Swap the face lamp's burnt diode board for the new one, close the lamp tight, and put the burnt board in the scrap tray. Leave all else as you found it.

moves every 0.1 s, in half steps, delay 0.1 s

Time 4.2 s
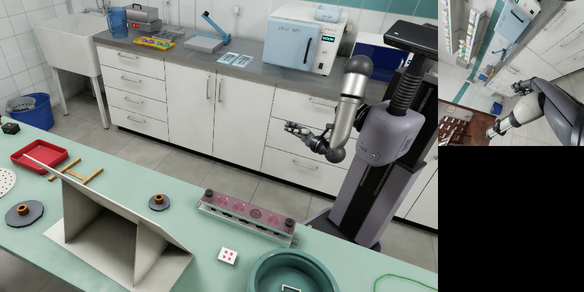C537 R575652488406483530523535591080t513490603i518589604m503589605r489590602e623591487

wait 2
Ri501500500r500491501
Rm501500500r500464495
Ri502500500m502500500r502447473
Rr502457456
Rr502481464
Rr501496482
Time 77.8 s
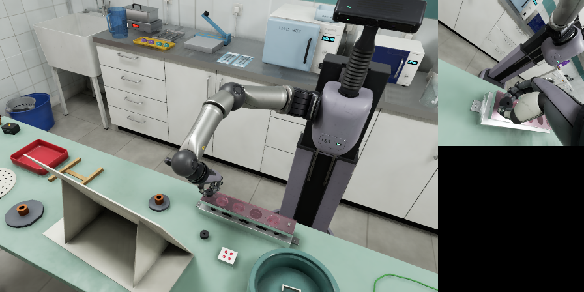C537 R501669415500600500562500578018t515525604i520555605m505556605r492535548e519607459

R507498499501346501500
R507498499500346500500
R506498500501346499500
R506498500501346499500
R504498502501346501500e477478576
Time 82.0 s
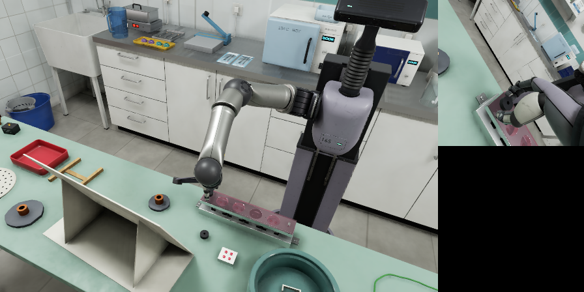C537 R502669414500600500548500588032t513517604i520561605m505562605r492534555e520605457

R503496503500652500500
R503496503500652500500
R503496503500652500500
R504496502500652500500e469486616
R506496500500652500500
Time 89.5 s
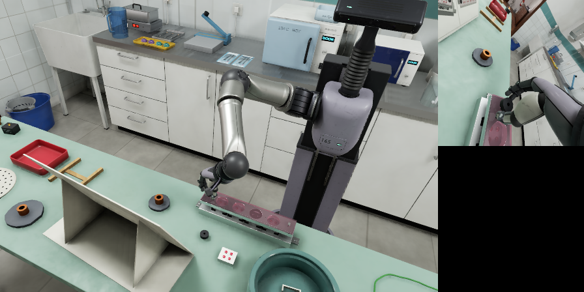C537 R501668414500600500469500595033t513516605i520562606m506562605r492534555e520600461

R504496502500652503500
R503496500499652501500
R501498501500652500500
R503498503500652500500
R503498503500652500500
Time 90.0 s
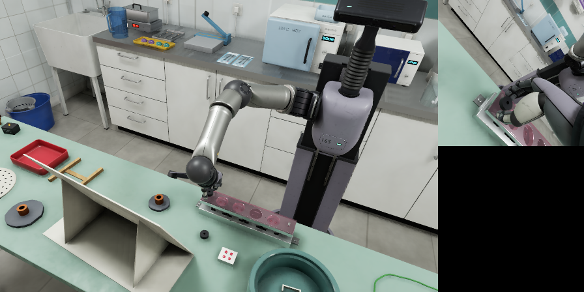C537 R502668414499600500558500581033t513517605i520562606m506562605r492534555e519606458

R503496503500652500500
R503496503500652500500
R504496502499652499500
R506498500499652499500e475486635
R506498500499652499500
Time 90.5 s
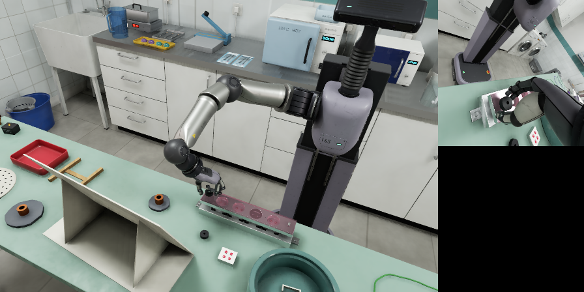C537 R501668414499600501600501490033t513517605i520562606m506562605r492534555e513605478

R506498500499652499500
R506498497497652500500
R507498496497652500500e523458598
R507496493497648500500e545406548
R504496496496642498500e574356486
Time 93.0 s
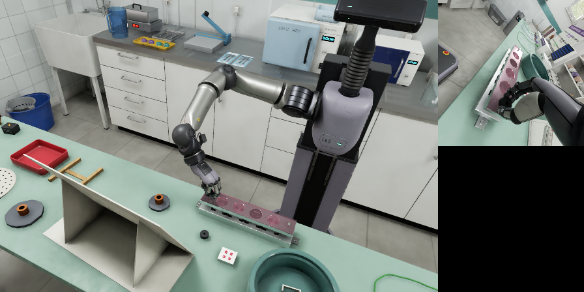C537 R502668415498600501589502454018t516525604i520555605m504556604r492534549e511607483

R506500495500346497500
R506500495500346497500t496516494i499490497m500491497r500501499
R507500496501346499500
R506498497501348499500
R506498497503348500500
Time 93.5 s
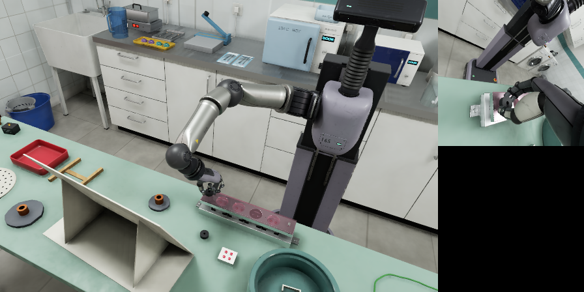C537 R502668414499600499584501554018t514525604i521555605m505556605r492535548e517608461

R506498497503348500500r500501499
R506498497503346500500
R506498500503346500500
R506498500500346500500
R504498502500346500500
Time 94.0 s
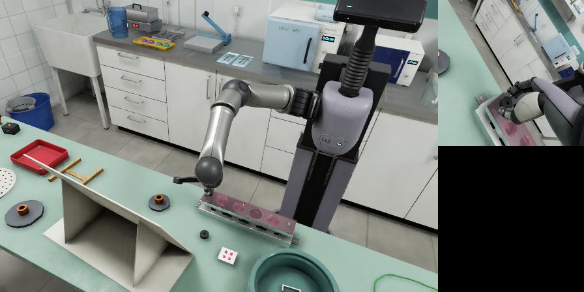C537 R502668414500600500497500600018t513524604i521555605m506556605r492536547e520602460

R504498502500346500500
R504498502501346501500
R503498500501346501500
R503498500501346501500e468508612
R503498500501346499500t500518494i498493498
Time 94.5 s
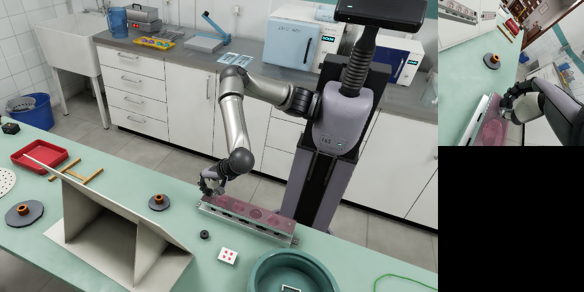C537 R502668414500600500412500548018t512524604i520553605m506556605r492536547e516597476

R501500501500346500500
R501500501500348500500
R503500500499348501500
R503500500499350501500
R501500499499364501500
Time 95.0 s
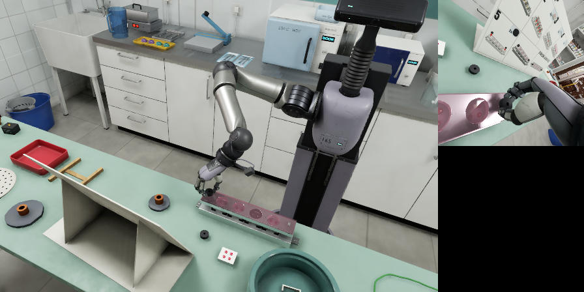C537 R502668414501600501414501449018t513523604i520554605m505555605r492536547e511611503

R501498499497406503500
R500500497497448503500
hold
hold
hold
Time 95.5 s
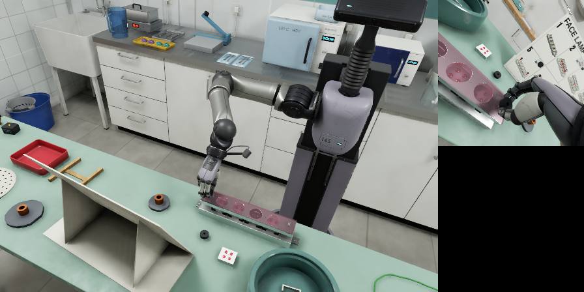C537 R502668414500600500451500413018t513523604i520554605m505555605r492536547e512621510

hold
R501500499
hold
hold
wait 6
R501500499500506500500t500511497i500496499m500495498
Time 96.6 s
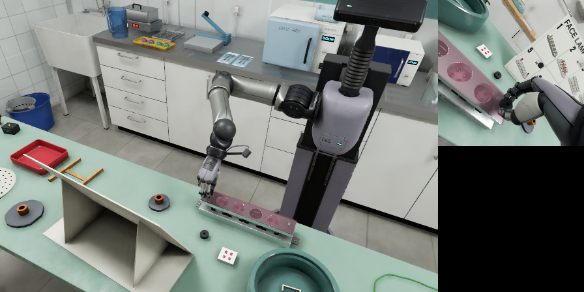C537 R502668414500600500451500413018t512523604i520553605m505555605r492536547e512621510

R500500497500518500500t500502500i500499500m500499500
R500500497501550501500t500499500i500501500m500501500e497462473
R500500497503586500500t500498500i500503500m500502500
R500500497501614501500t500497500i500504500m500504500
R502498496499626501500t500496500i499505500m500505500r500499501
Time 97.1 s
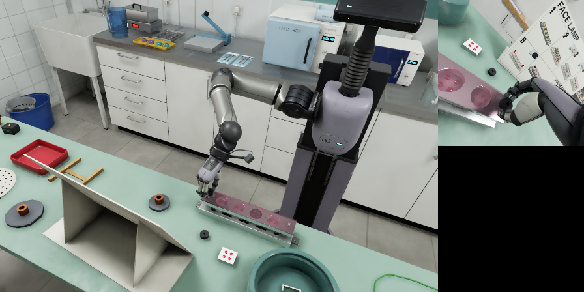C537 R502668414501600502417501444026t512520604i520557605m506559605r492536547e511612503

R502498496497632503500t501496500i500505500r500499504
R503496497497632503500m500502500r500499505
R501498499499634501500r500499505
R503498500500632503500r500499504
R503498500501632501500r500499503
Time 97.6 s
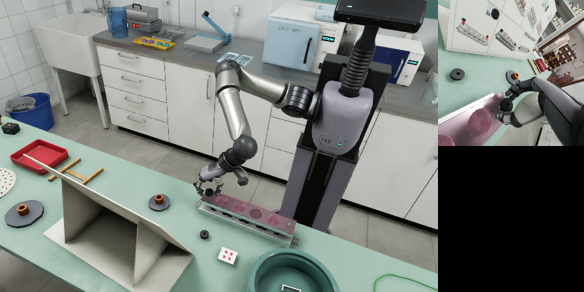C537 R502668414500600500403500523032t513517604i520561605m506562605r492534553e515598479

R503498500501632501500r500500502
R504498499500632500500
R506498500499626501500r500500501
R506498500499590501500
R504498502501552501500
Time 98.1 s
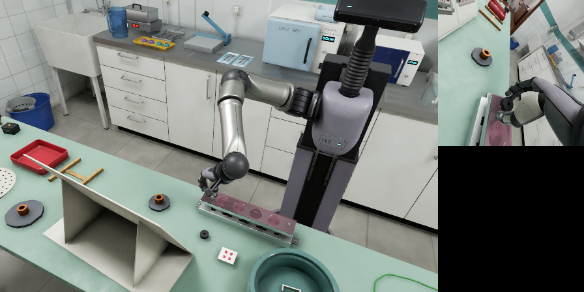C537 R502668414500600500454500589032t513516604i520561605m506562605r492534555e519599463

hold
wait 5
R501498501
hold
hold
R501498501499494501500t500508500i500493500m500492500
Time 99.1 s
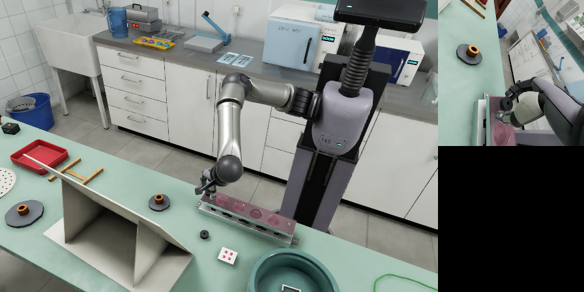C537 R502668414500600501462499592032t513516604i520561605m506562605r492534555e520600462

R501498501499488501500t500512500i500489500m500489500
R503498503500484500500t500507500i500494500m500494500
R504496502500478500500t500504499i499500500m500500499
R504498502500456500500t500510497i499499499m499498498r500500498
R503498500500434500500t500514495i499496498m499495497
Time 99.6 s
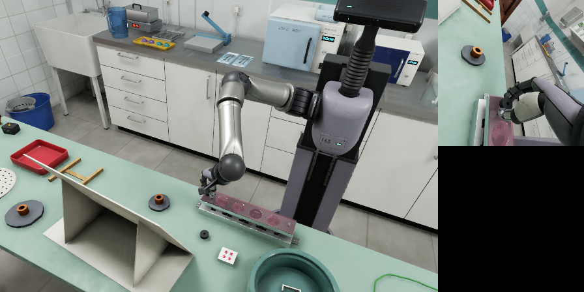C537 R502668414500600500447500584020t514523604i520556605m505556605r492534554e519599464

R503496503500416500500t499509497i499497499m500496498r500500497
R503496503500408500500t499511497i499494499m500493498
R503496503500404500500t499513496r500500498
R503496503500402500500t499515495i500493498m500493498r500500498e477504576
R503496503500402500500t499516495m500493498r500500498
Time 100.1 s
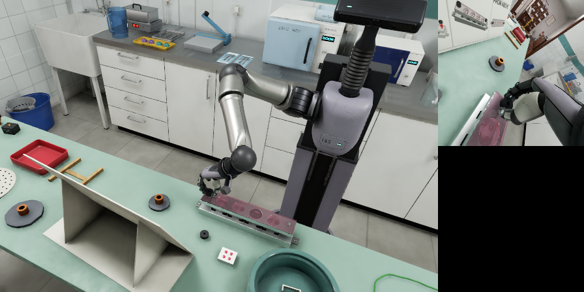C537 R502668414500600500410500543019t514523604i520554605m505555605r492534551e517597474

R501494501500402500500i499494498r500500498
R501494501500402500500r500500498
R500494503500404500500
R500492503499404501500
R501492501499404501500t499517495r500501499
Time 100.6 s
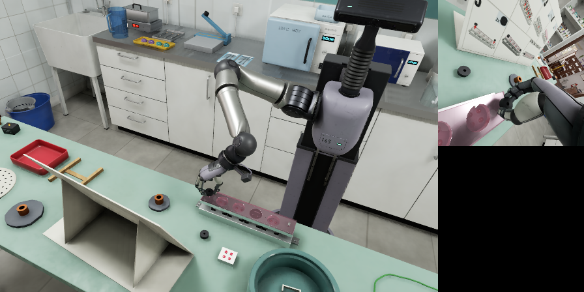C537 R502668414500600500402501478019t514523604i520554605m505555605r492534549e513602492

R501492501499402501500
R500492500499402501500
R500492500499402501500t498516495m500493497r500501499e497596576
R500496500499408501500e501592559
R499496499499432501500
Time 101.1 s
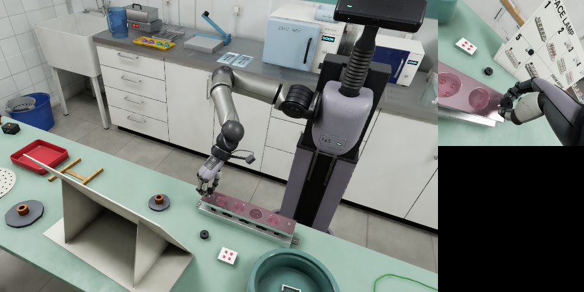C537 R502667415500600500437500422018t512524604i520554605m505556605r492535547e511618508

hold
hold
hold
hold
hold
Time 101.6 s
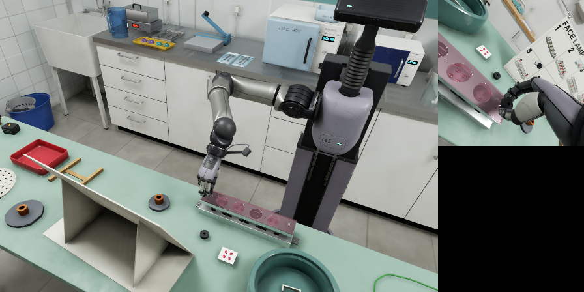C537 R502667414499600500451499413018t511524604i520554605m505556605r492536547e512622511

R500488500
R499476501501502499500
R493464504501510499500
R485462511501520499500t503515495m499490496r499501499
R471470522500538500500
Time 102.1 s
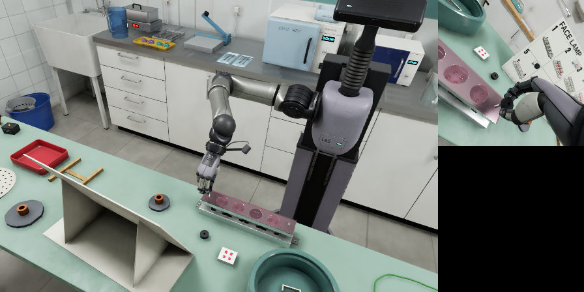C537 R501663415500600500448500415018t510524604i520554605m505556605r492536547e512621511

R458482531500554500500
R448492538500564500500
R445498540500568500500
R445502540501570501500
R446512539501568501500
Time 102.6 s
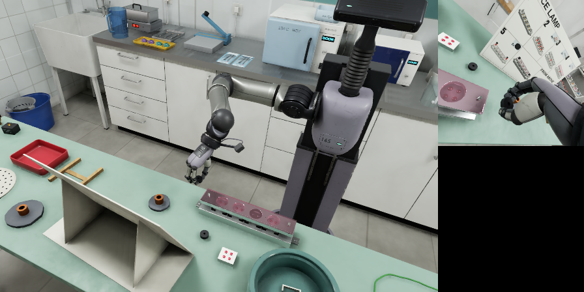C537 R490661423500600500416500446018t512524604i520554605m505556605r491536546e512623512

R456546532501558501500
R467584523501542501500
R483608514501524501500
R493610507e495504491
R500590503
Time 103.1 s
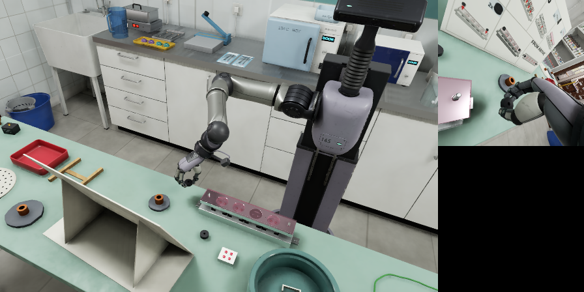C537 R485676427500600501405500467018t512524604i520554605m505556605r491536546e512622510

R501564501
R501536499
hold
hold
hold
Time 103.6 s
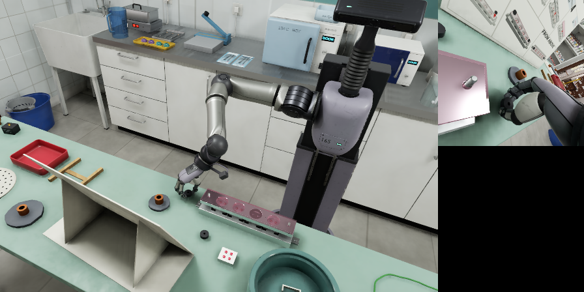C537 R485684427500600500405500468018t512524604i520554605m505556605r491536546e511622509

hold
hold
hold
hold
R503498497
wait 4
Rt501507498i500497499m500495498
R503496500t501500500i500499500m500499500
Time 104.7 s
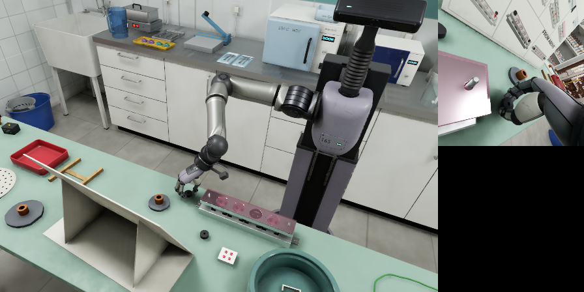C537 R485684427500600500405500468018t512524604i520554605m505556605r491536546e511622508

Rt500499500i500502500m500502500
R503490500t500498500i500503500m500503500
R503470500t500497500i500504500m500504500
R504444499499498501500t500492500i500508500m500508500r500499502
R510412496496492504500t500490500i500509500m500508500r501498505
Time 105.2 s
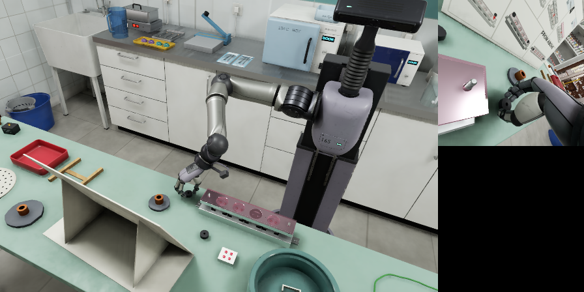C537 R485681427500600500405500467029t512519604i520560605m505561605r491536547e511623509

R520394492491482508500i500507500r501498506
R542390480488472514500i500504500m501503500r500498505
R563402471485466516500r500499504
R586432458484462518500r500500503
R605460449484460518500
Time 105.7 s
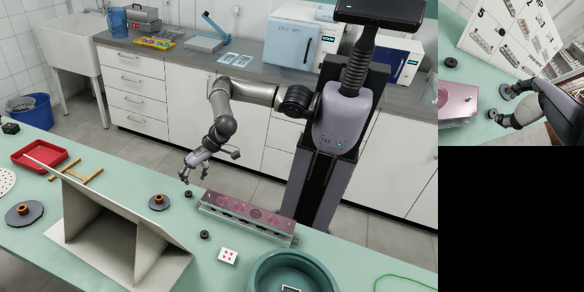C537 R493662422492599491413489452043t512511604i520567605m505567605r492534554e513627513

R615482442482458519500
R620494441482458519500
R622496441482456519500
R621498442481456518500e495438453
R615498445482460516500e495440442
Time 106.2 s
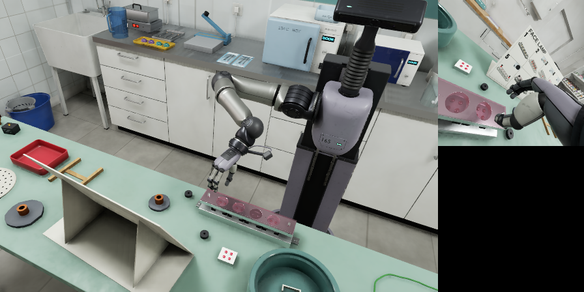C537 R517659409482595475435469430043t512511604i520567605m506568605r492534555e511618507

R605498449484462515500
R586500458487470512500
R563500468491476508500
R540500482
hold
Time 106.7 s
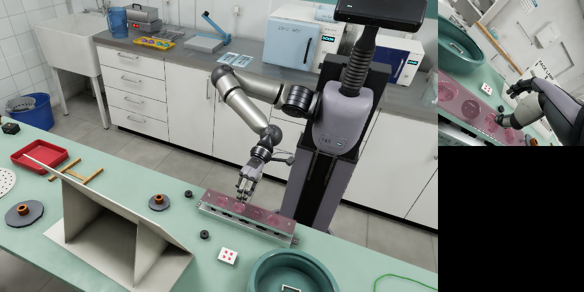C537 R531659402481592465450460423043t512511604i520567605m506568605r492534555e511609497

R509498497499498501500
hold
hold
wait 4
R500508497512496495500t501492501i500509501m500508500
R499516496523492490500t501487501i500513501m500512500
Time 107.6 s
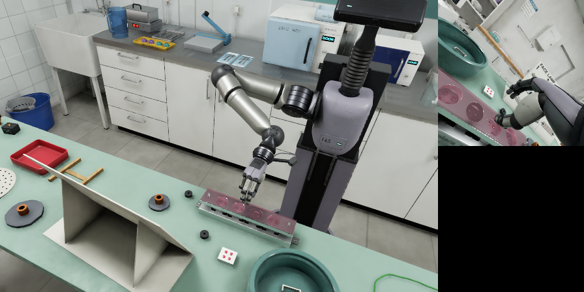C537 R532659401481592465451460423044t512511604i520567605m506568605r492534555e511608496

R497528494539486483500i500511500m500511500
R497536494549482479500
R496546493550482478500
R499550493545484480500
R500552494530490486500
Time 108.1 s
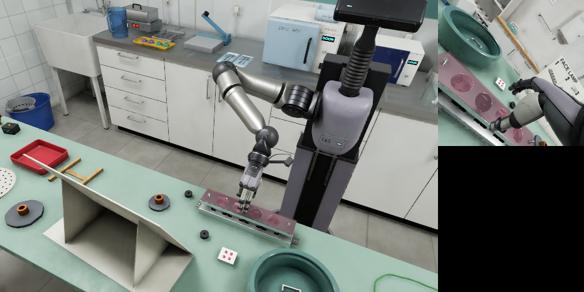C537 R531666401495599490456489411069t513498605i520580605m506580605r492534555e513602491

R500548497517494492500
R501536499
hold
hold
hold
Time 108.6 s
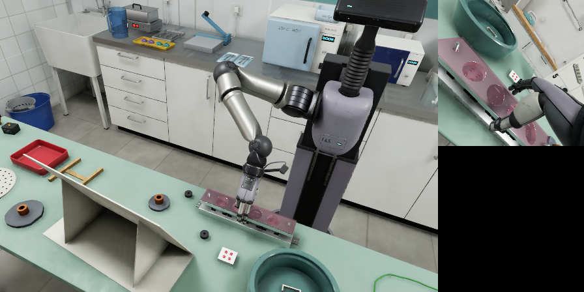C537 R531674401500600500459500409069t513498605i520580605m506580605r492534555e513601487

hold
Rt500502500i500496500m500496500
R501498501500502500500t500510500i500488500m500488500
R501498501500500500500i500488500m500488500e497510506
Rt499509499i500488500m500488500e497510506
Rt499501500i500491500m500491500
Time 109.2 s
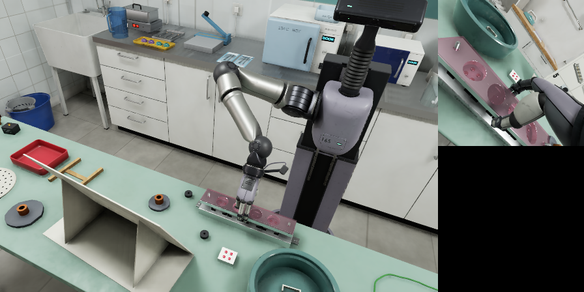C537 R531674401500600500459500409051t513506605i520570605m506570606r492534555e513602487

Rt500504500i500498500m500498499
R503488500t500512500i499497500m499497499r500500498
R504478502t501519499i499495499m499495498
R503468500t501517499r500500497
R503464500t501517498i499490499m500491498
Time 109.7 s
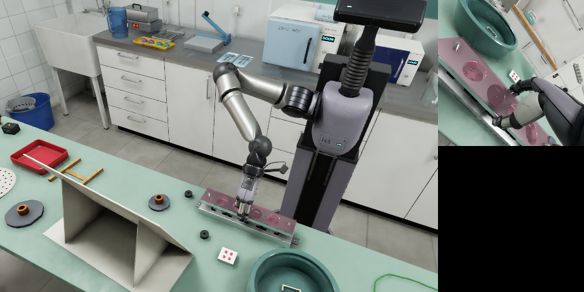C537 R531672401500600500459501409049t513507605i520569606m505569605r492534553e513602488

R503460500m500490498r500500498
R503460500r500500498
R503458500r500500498
R503458500
R503468500t501518498r500500498
